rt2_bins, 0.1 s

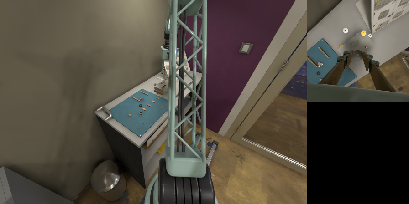R 504 -696 142, 1 -2 -100, -72 -70 1, 45. Head -53 39. Camera 31 142 618, 46 -62 -63, -80 -60 0

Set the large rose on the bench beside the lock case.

0 112 132 117 128 128 128 204 128 128
